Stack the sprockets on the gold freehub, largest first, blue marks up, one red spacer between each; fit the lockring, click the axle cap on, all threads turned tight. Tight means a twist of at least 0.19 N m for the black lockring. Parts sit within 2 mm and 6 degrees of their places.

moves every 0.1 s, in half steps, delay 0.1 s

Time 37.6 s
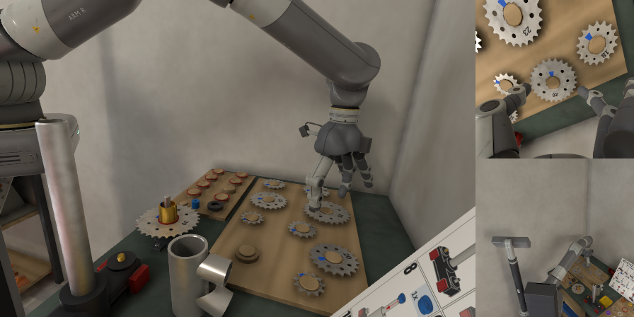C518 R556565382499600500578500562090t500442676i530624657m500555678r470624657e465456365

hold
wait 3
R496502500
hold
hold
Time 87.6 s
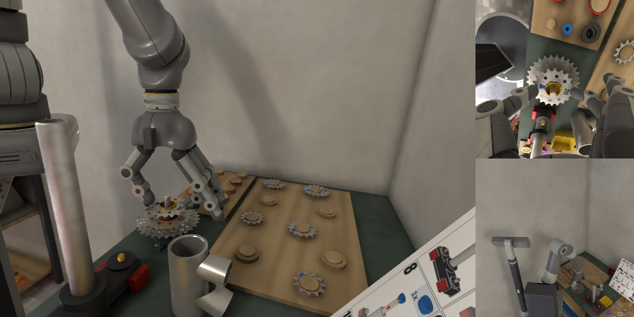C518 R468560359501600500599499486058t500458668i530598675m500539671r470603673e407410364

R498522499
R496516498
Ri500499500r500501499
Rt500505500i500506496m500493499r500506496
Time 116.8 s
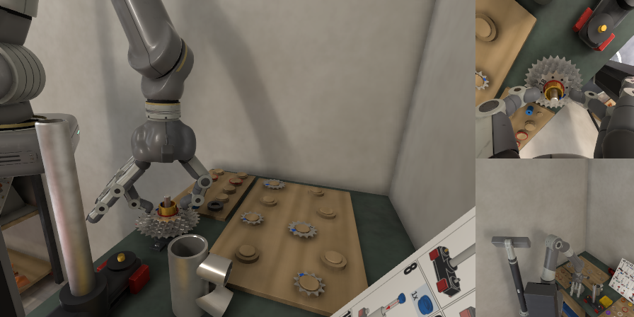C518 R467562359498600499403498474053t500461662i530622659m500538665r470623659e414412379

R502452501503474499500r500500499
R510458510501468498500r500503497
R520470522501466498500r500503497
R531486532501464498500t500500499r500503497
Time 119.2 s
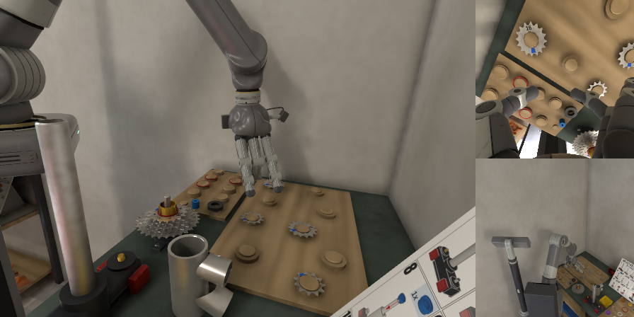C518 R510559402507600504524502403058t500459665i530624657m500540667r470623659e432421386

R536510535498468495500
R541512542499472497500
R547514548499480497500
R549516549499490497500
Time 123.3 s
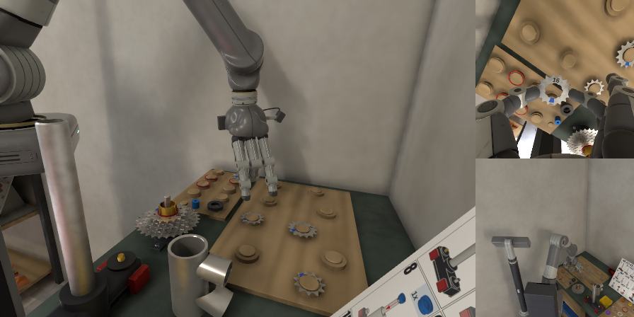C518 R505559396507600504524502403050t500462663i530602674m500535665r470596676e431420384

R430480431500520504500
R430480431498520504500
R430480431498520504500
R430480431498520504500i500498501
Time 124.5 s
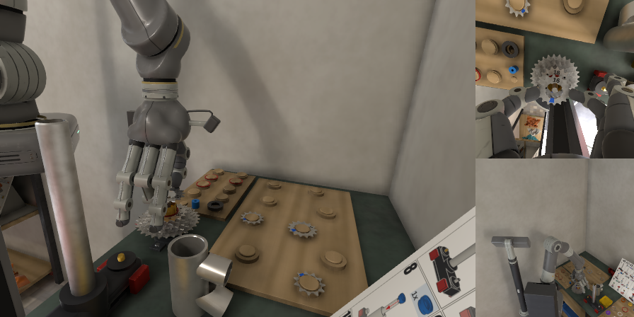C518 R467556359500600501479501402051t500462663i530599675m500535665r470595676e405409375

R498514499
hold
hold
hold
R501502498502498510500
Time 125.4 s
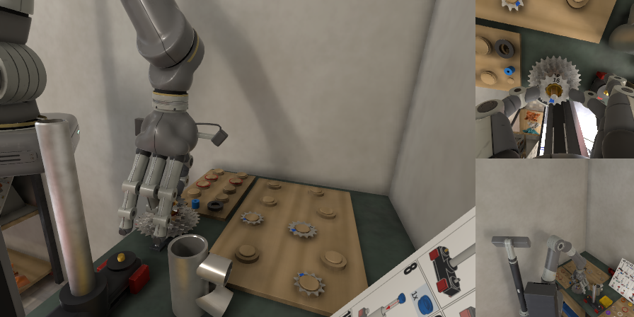C518 R468559359493600502481501402051t500462663i530599675m500535665r470595676e413411374

R494502499498500495500
R496502500498500490500
R496502500499500488500
R496502500498500490500
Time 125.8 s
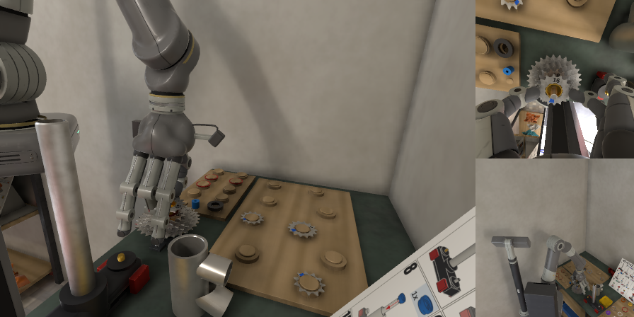C518 R467560359496600501481500402051t500462663i530599675m500535665r470595676e412411375

R498502499498500495500
hold
R498502499
hold
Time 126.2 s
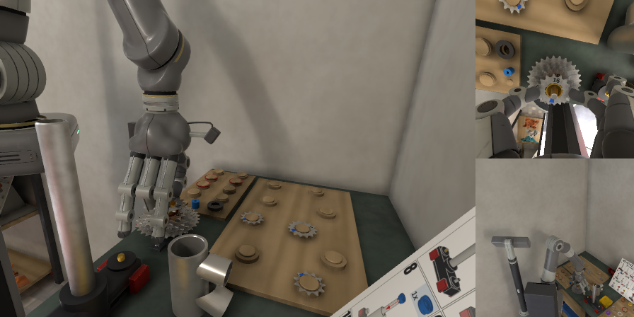C518 R467560359501600500481500402051t500462662i530599675m500535665r470595676e410410375

hold
R498506499
R498512499
R498514499
R498512499
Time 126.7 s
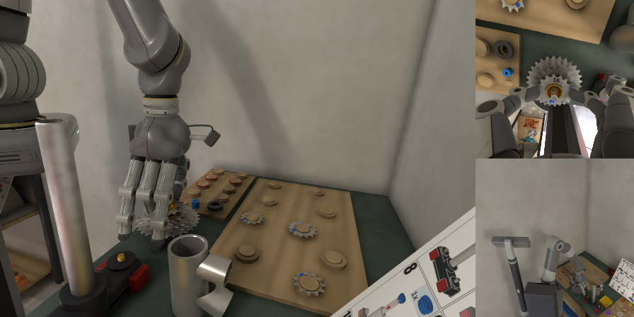C518 R467561359500600500481500402051t500462662i530599675m500535665r470595676e411410375

R498508499
R498506499
Rt500505499i500506496m500493499r500507497
R498500499t500501502i500518489m500500503r500520489
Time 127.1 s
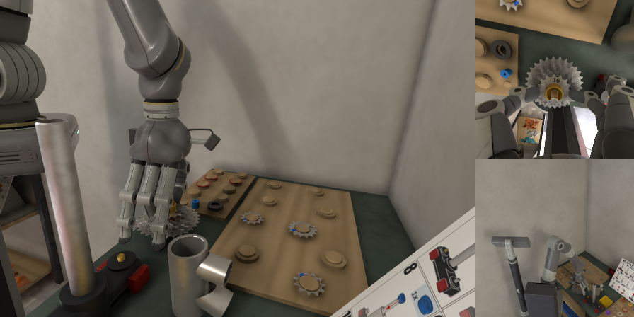C518 R467563359501600500481500402051t500462662i530599675m500535665r470595676e413411374

R498496499t500496505i500520487m500505505
R497494501t500496504i500519486m500506504r500518488
R497494501i500508493m500505503r500513490
R497492501i500505495m500502501r500509492
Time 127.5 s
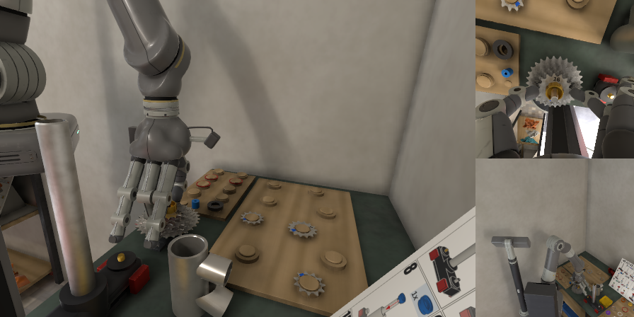C518 R467562359501600500481500402058t500459667i530621660m500540669r470618663e412411375

R500482500i500504496
R499468502500502500500t500502498i500505496m500496494
R501454516500512500500t500505491m500495492
R505450537500524500500m500496493
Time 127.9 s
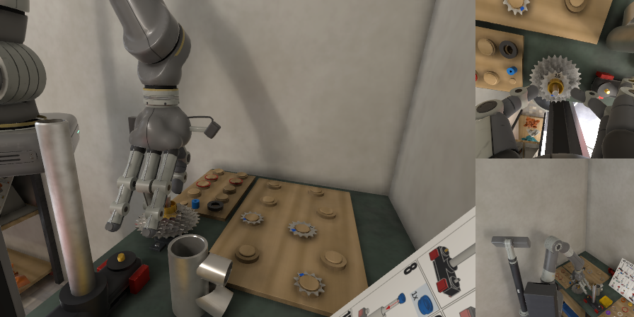C518 R467556360501600500479500402056t500459667i530623659m500538667r470620661e407409375

R511474565500530500500t500502494m500496495
R515504587500530500500
R516524597502530501500t500500499
R516528597502532501500t500501499e550516524
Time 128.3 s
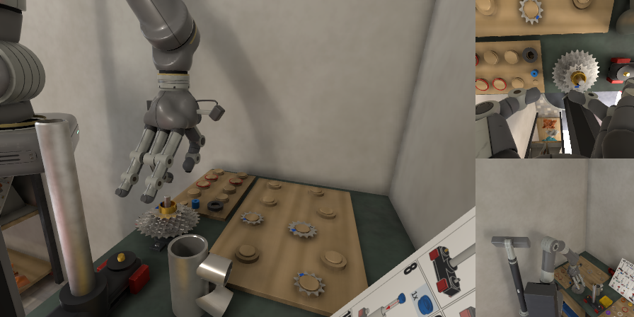C518 R470552376501600500458500409048t500463658i530625657m500534660r470620661e402408379

R515532596500532500500t500500503m500498499
R516532594501530498500t500501503i500498502m500494498r500503498
R516532594503530499500t500500501i500500499m500499500r500505496
R515532592503532499500t500502498m500502501
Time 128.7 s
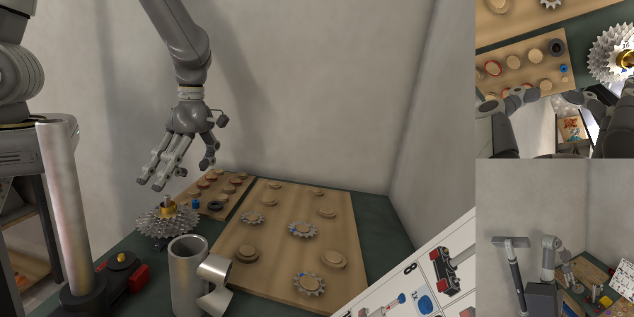C518 R474559397500600499437499422044t500463660i530624657m500530659r470621660e411411385

R511534581501532498500m500503501
R510532566501530498500t500501499i500503497
R506534540503526499500i500503497r500502498
R503534520503518499500i500503497
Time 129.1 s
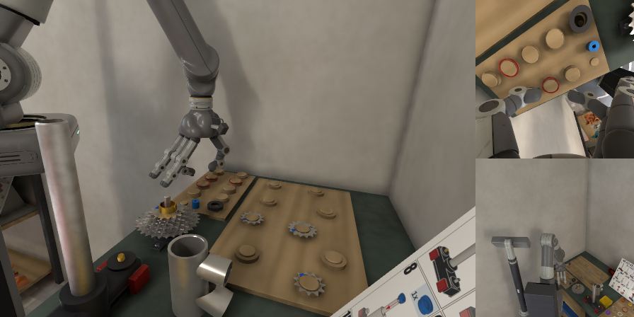C518 R477566414500600499421500439045t500465658i530620661m500533660r470623658e419415396

R500520504500510500500
R497506501i500503497
Ri500503497
Ri500503497
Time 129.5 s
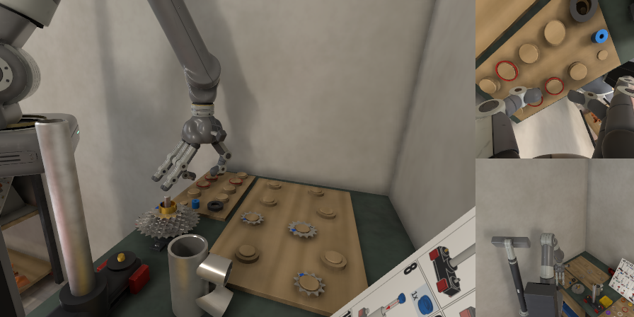C518 R477570416500600499417499445045t500465658i530618663m500533660r470623659e423418399

Ri500504497
hold
R498508499
R498520499i500505496
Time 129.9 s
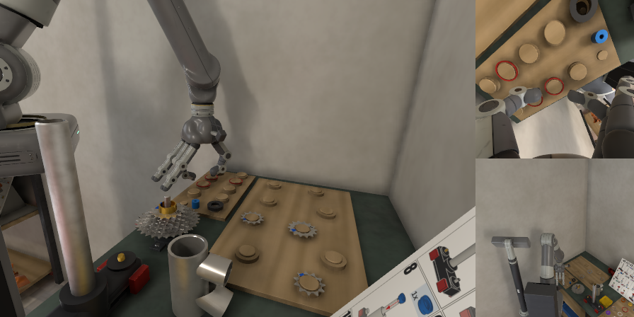C518 R478570415500600499417500445045t500465658i530619662m500533660r470623659e423418399

R498526499i500505496
R496522498
R496514498
R498508499i500502498
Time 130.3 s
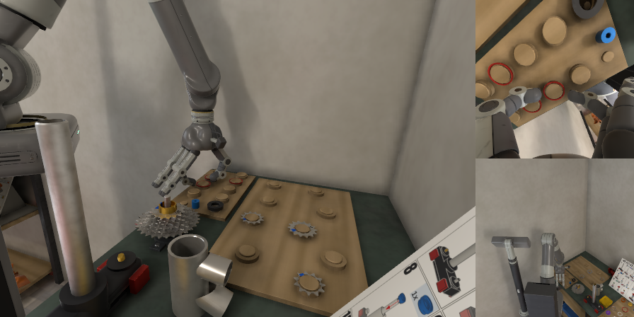C518 R477574415500600499417499445045t500465658i530623659m500533660r470623659e426420400

hold
hold
Rt500506500i500502498m500496500r500502498
Rt500507500m500490500
Rm500495500
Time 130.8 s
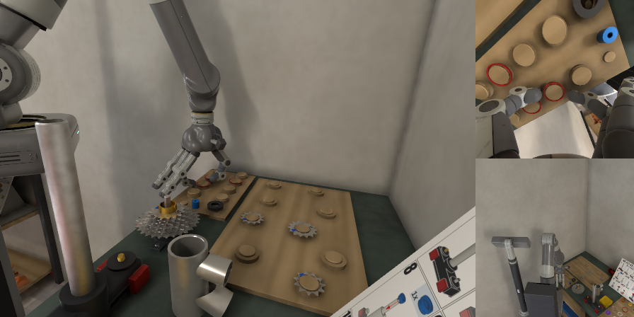C518 R477575415500600499417500445043t500466658i530622659m500532660r470623659e427420401

Rt500504500m500495500
Rt500499500m500499500
Rt500499499i500501499m500497499r500501499
Ri500499501r500499501
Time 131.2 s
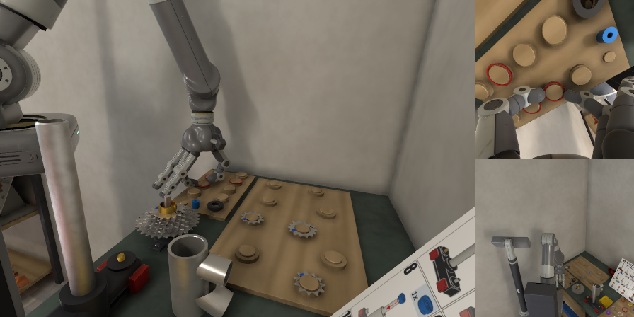C518 R477575415500600499417500445032t500471658i530622660m500526660r470622659e427420401

R498500499t500501499i500497502m500496499r500497502
R498498499t500502499i500497502m500497499r500497502
R498494499i500498502r500497502
R499488497i500494504r500494504
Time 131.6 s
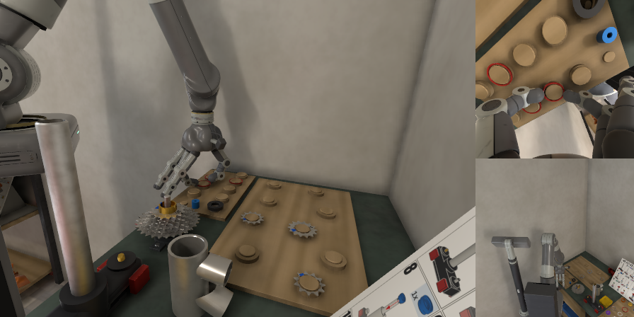C518 R477575415500600499417500445032t500470658i530618662m500525660r470618662e427420401

R498474492t500502500r500493505
R494462481i500496503
R489458453500498500500i500497502
R485458426
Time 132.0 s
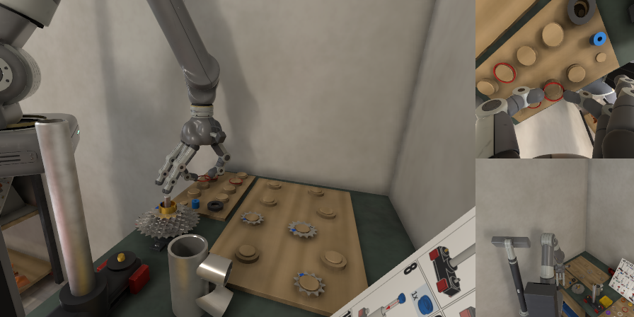C518 R477569414500600500417500445032t500470658i530613666m500525660r470612667e422417398

R483462409502498501500
R481464404502496501500
R482466402
R480466401498498499500
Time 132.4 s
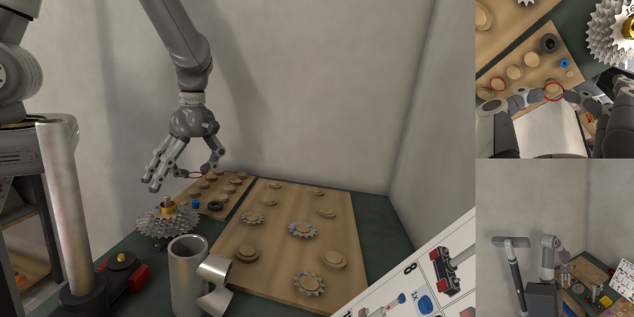C518 R474560395500600501418501443032t500470658i530610668m500525660r470611668e412412387

R480468401497498501500
R480472401499498502500
R481484404499498502500
R482496411497498501500
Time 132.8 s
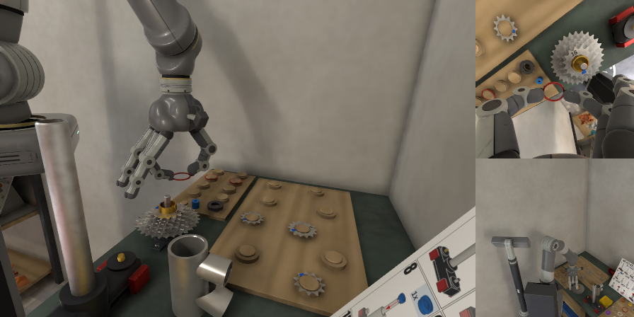C518 R470552373500600501419501441032t500470658i530610668m500525660r470611668e403408380

R488518437498498499500
R494538465500498500500
R497540485
R498530495e538512497
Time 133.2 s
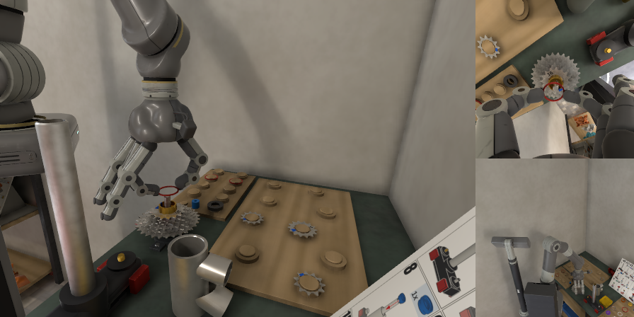C518 R467556359500600501420501440032t500470658i530610668m500525660r470611668e406409377

R497516501498500499500e524508497
R497506501
hold
hold
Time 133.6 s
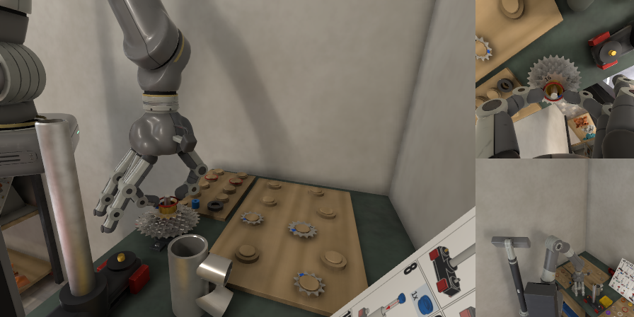C518 R467560359500600500420500440032t500470658i530610668m500525660r470611668e410410376

R497504496
R497506496499500502500
R498506499
R500506500
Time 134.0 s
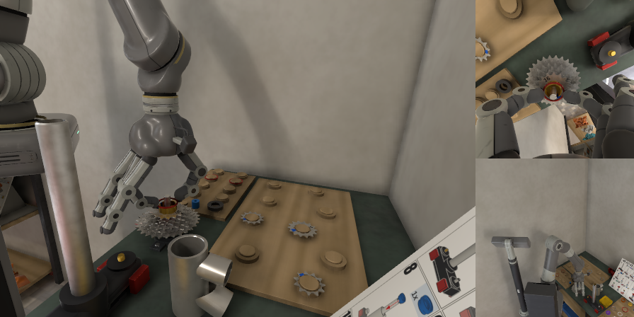C518 R467560359499600500420499440032t500470658i530610668m500525660r470611668e410410376

R498506499
R498506499
hold
hold
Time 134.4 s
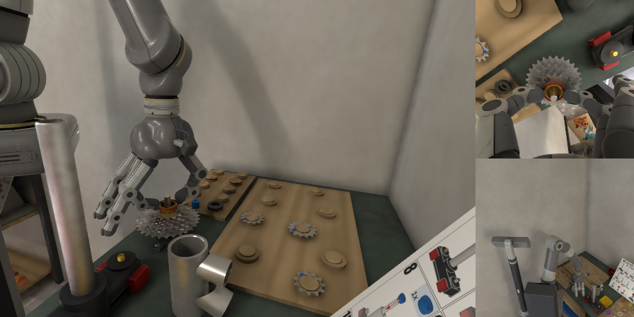C518 R467561359499600500420499439032t500470658i530610668m500525660r470611668e412411376

R496502498
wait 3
R498508499
R498514499
R498512499
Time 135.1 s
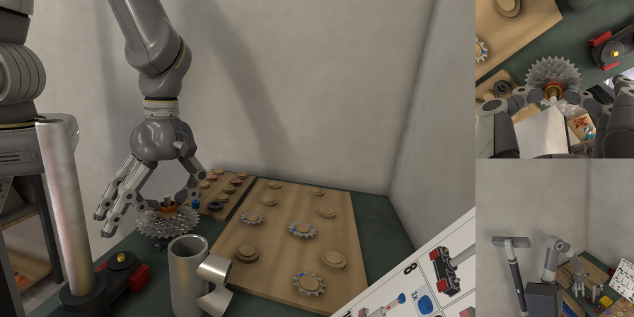C518 R467562359499600500420499440032t500470658i530610668m500525660r470611668e412411376

R498506499
Rt500501500m500499500
R498502499t500499500m500501500
Rt500497500m500502500
Rt500496500m500504500
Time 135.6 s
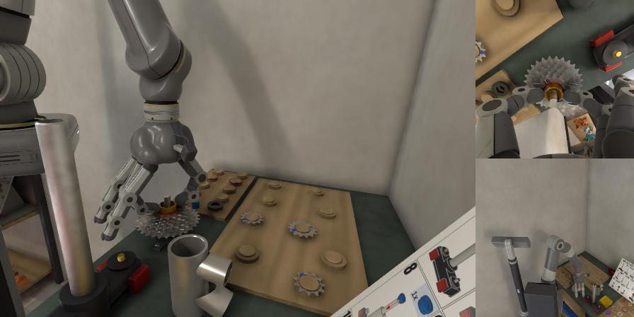C518 R467563359499600500420499440032t500470658i530610668m500525660r470611668e414412376

Rt500495500m500505500
Rt500498500i500506496m500505500r500506496
Ri500510493m500503500r500510493
R498498499t500496502i500511492m500507503r500510492
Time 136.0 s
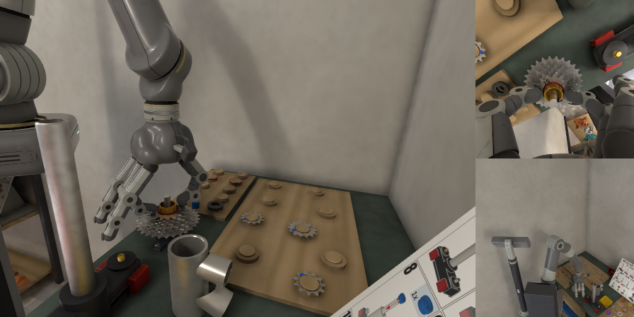C518 R467563359499600500420499440041t500465658i530612667m500530660r470612667e414412376

R498484499t500495504i500508494m500507505r500507494
R501468498t500496503i500505496m500505504r500504496
R513452500498502499500r500505496
R531446501498504499500
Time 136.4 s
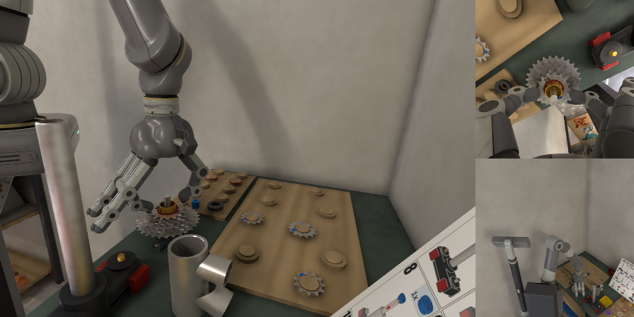C518 R467560359499600500420499440052t500462661i530623659m500537664r470620661e410410376

R563468502500504500500i500501499r500505496
R589498502502506501500r500502498
R602516504502506501500
R601520506501504498500t500500501r500501499
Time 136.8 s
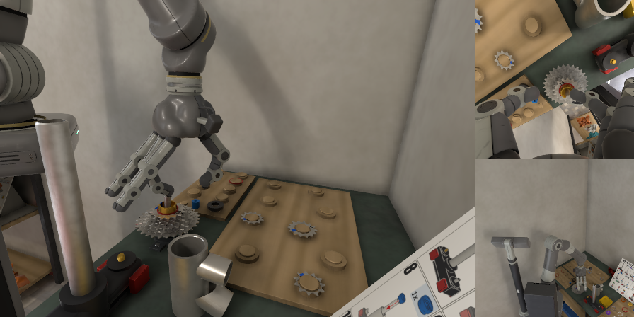C518 R480552359499600499418499443054t500461662i530624657m500538665r470624658e413411378

R597522504501504498500
R599526505501504498500r500503497
R602526504499506497500e584554504
R597524504499506497500
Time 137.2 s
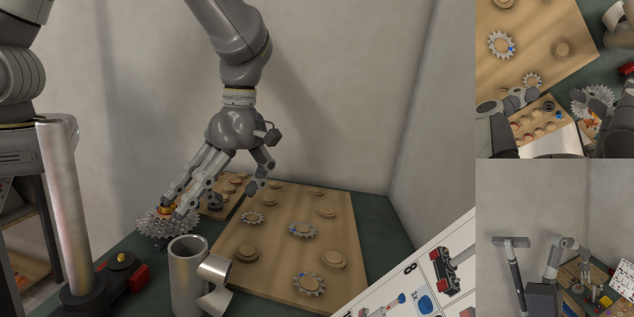C518 R503557360499600500416499446054t500461663i530624657m500538665r470623659e432420379

R596524503502506496500
R596526503502504496500
R585526502499504497500
R569526503499506497500
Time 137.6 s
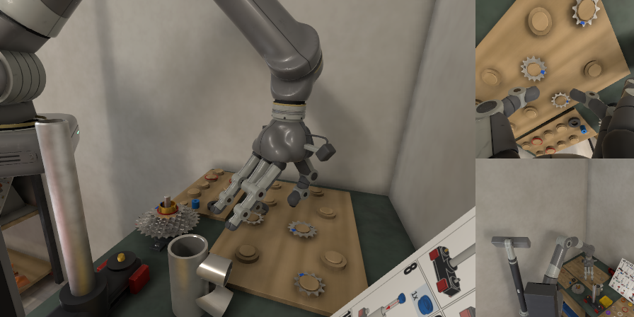C518 R525562361499600500414499449054t500461663i530624657m500538665r470622659e448432379

R543528500
R521530500501502498500
R507520499501502498500
hold
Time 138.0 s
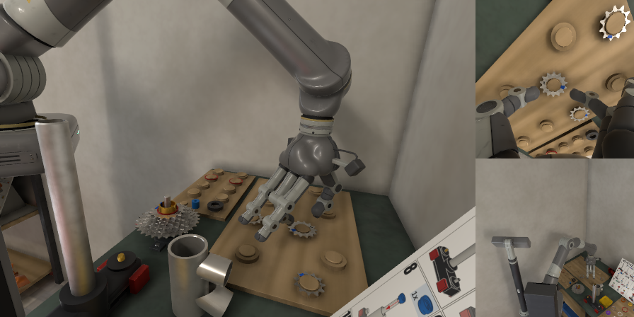C518 R536569362499600500412499452054t500461663i530624657m500538665r470622659e456442380

hold
hold
R495514497
R494526499
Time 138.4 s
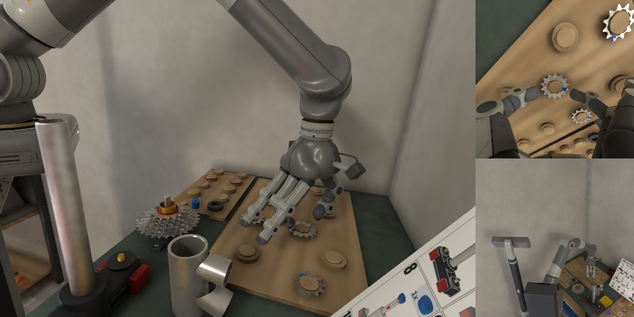C518 R536569362500600500412500452054t500461663i530624657m500538665r470622659e456442380

R496526500
R498518499
R496510498
hold
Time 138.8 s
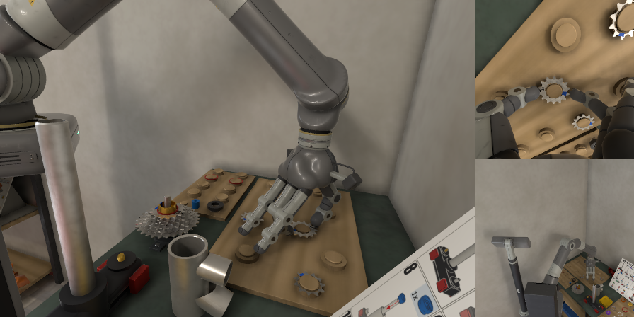C518 R536574362499600500412500452054t500461663i530624657m500538665r470622659e458444380

R498502499
R498502499
Rt500500499m500495495r500502498
Rt500502499i500499501m500496499
Rt500504499i500496503m500495500r500499500
Rt500504499i500494505m500498502r500498502
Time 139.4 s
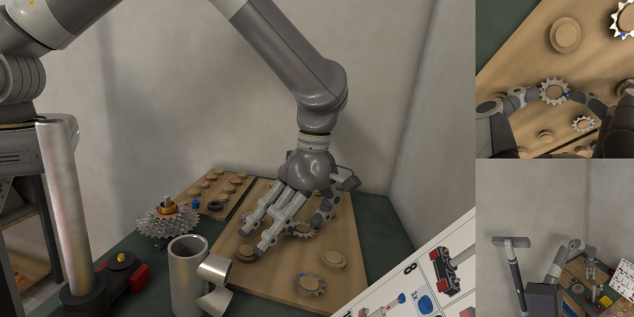C518 R536575362500600500412500452051t500461662i530624657m500535662r470621660e458444380

Rt500504498i500493505m500497500r500498502
R498502499i500492506m500497499r500499501
R498500499t500502499i500492506
Ri500494504r500499501
